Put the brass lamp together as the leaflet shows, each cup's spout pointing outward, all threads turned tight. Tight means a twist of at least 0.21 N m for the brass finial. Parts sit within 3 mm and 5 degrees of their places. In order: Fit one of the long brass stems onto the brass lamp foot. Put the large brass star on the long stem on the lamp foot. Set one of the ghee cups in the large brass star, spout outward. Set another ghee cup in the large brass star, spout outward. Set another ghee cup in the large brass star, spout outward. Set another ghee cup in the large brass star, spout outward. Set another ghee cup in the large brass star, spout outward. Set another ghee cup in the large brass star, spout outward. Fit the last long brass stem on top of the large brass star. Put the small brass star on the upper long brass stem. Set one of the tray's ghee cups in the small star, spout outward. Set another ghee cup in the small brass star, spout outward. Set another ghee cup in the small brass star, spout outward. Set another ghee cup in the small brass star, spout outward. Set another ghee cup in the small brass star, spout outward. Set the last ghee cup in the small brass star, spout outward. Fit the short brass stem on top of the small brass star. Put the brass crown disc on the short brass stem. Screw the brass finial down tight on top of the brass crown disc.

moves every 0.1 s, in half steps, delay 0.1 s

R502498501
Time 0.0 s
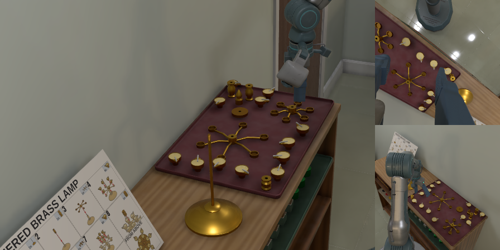C531 R566721648501600501490501401090e638599671

B502504500
B506513500
R502498501 B512525500
B519537500
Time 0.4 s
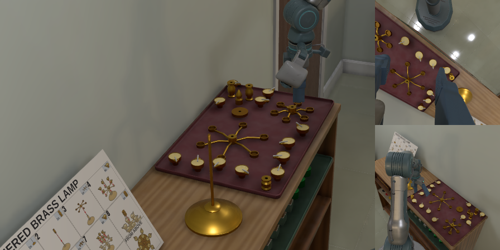C531 R563721644501600500490500401090e635599666

B524547501
R500498496 B527554501
B528558501
B529559500
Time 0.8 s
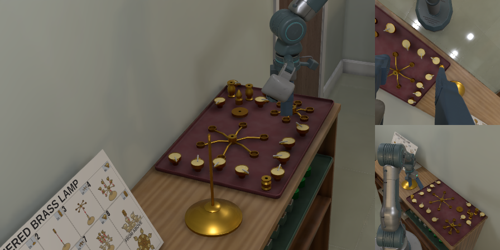C531 R550721624501600501490501400090e622599646

B528556500
B525549501
B520540501
B514530500
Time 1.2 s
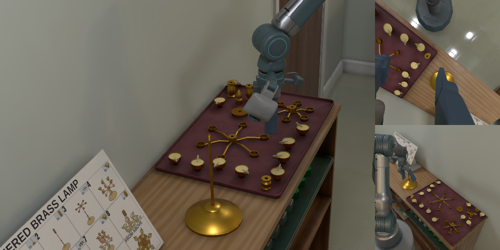C531 R537721602501600501490501400090e610599627

B508517500
hold
hold
hold
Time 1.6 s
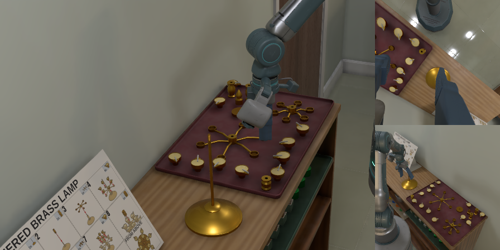C531 R536721600501600501490501400090e608599623

hold
hold
hold
hold
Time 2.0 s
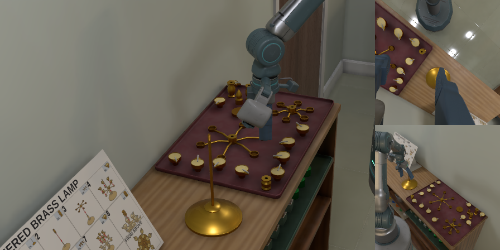C531 R536721600501600501490501400090e608599622

hold
R502506501e496510499
R502518501e496524499
R504534501e496538499
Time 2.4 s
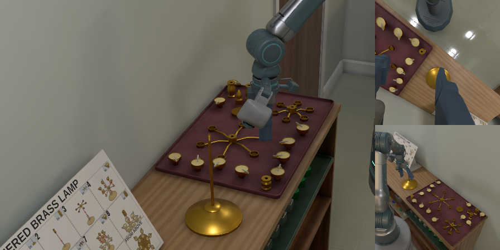C531 R536723600501600501490501400090e608601622

R503544503e494546500
R503552503e490550498
R501548503e492548499
R502542501e496546499
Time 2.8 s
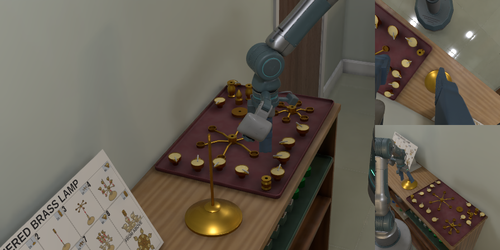C531 R536734600501600501490501400090e607610622

R504540501e498546499
R504544501e496548499
R501544503e496548499
R501540503e496546499
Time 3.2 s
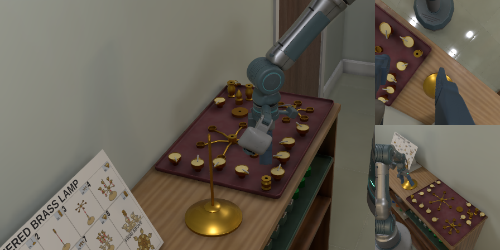C531 R536743600501600501490501400090e607619622

R503538503e498544499
R504536501e498544499
R502530501e502542501
R502518501e502530501
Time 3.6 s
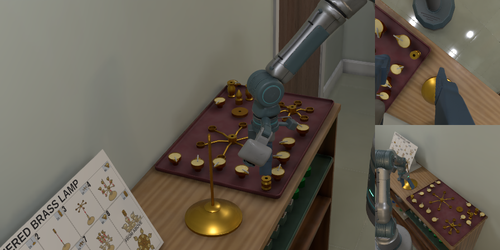C531 R536751600501600501490501400090e607628622

hold
hold
hold
hold
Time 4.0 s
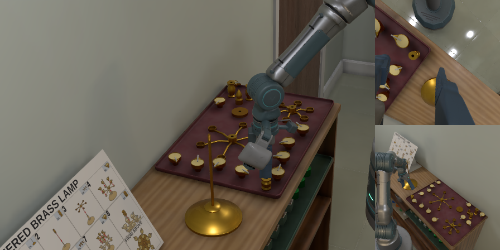C531 R536752600501600501490501400090e608629622

hold
R503496531500496496465
R507496562499490491500
R508496595499484487500
R511496609499482485500
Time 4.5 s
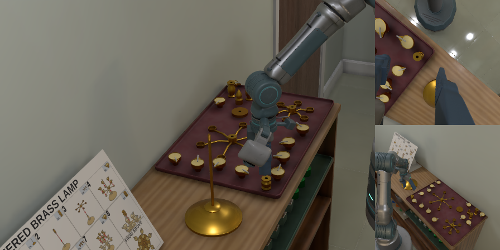C531 R537751608505600500495500400076e607629627

R511496615502482484500
R511496615502482484500
R510498617504480482500
R510498617504480482500
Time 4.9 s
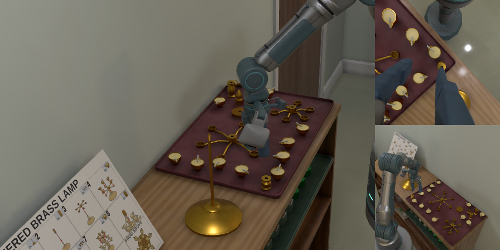C531 R539751631516599501508500400055e604630636

R510496617504480482500
R512496617504482482500
R512496617506482483500
R510496617508480484500
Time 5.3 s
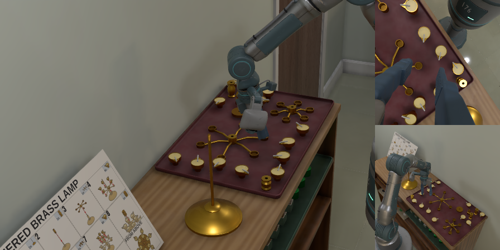C531 R541751654528596505522499402055e599633644

R510496617508480484500
R510496617508480484500
R510496617508480484500
R510496617508480484500
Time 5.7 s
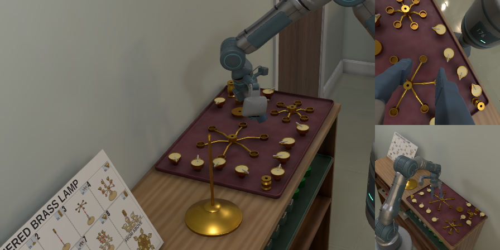C531 R543750678537592513535499406055e595637653

R509496619511480483500
R507494618512480485500
R508494616512480485500
R508494616512480485500
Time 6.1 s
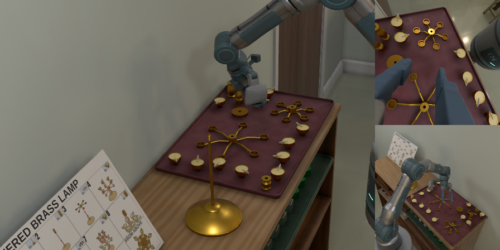C531 R544749705545586525549499413055e591643661

R508496616512480485500
R508496616512480485500
R508498616514480486500
R506500615514480486500
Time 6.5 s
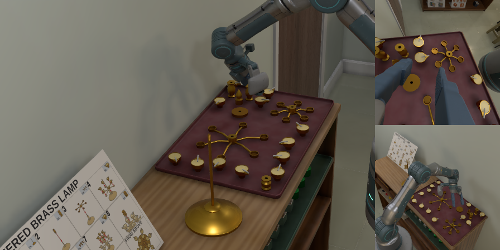C531 R546749726549580535559499419055e588649670

R506506611513480488500
R506512605512482490500
R504520576512486492500
R502524548508492495500
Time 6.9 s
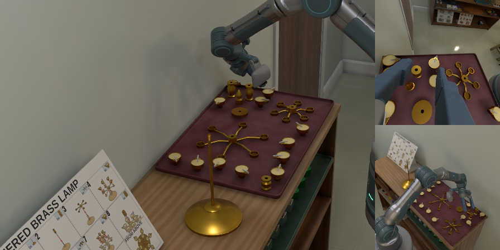C531 R547752750551572547569499427055e585656678

R499516519
hold
R501496498502498501500
R501496496502498501500
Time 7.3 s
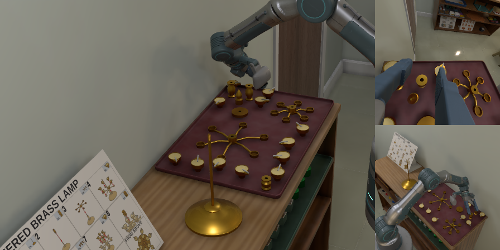C531 R547754753551571549570499428055e584658679

hold
hold
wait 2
R503496497
R503494497
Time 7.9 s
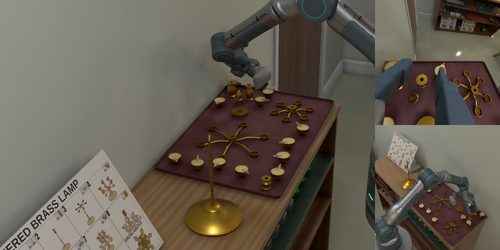C531 R547754753550571550570500429055e584658679

R503494497
hold
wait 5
R496512500500500500482
R489528502
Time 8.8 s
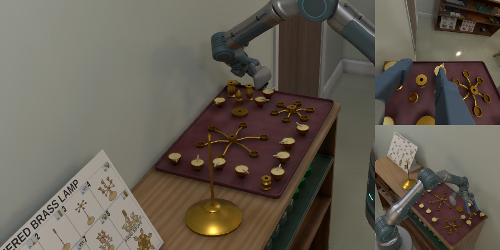C531 R547755753550571550570500429055e584658679

R483540505
R483542505
R490550503
R497556501
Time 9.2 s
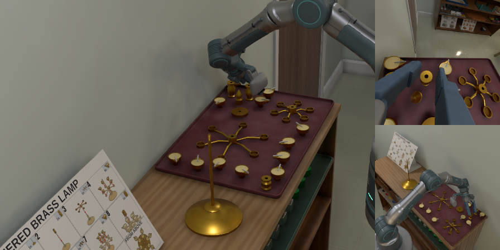C531 R544763754551571549570499429037e579666682

R500548500
R499532502
R497514501
R500504500
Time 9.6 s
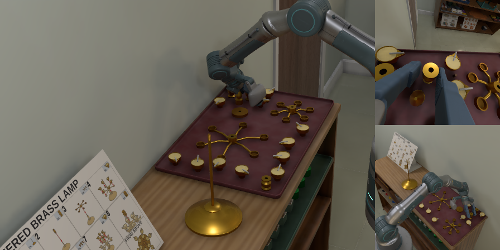C531 R543772754551571550570500429037e577671683

hold
R503496499500500500463
hold
hold
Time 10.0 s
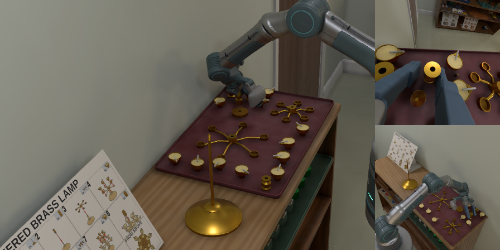C531 R543772755551571550570500429027e577671683

hold
hold
hold
R502468490500502500500
R504440478500506500500
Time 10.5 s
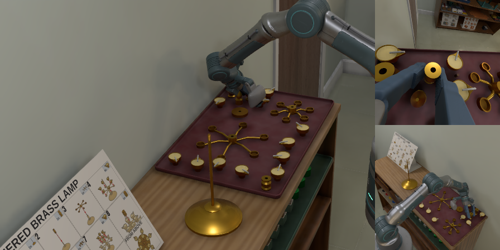C531 R543771755551570549570500429026e577670683

R504424444499520502500
R502428409500534500500
R499436393500544500500
R499444387500546500500
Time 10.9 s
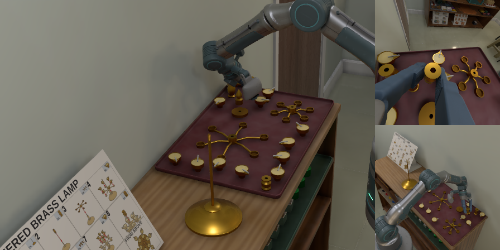C531 R543757739559571538554500416026e578664677

R501448383500548500500
R501452381498548499500
R502454379498550499500
R500454380498550499500
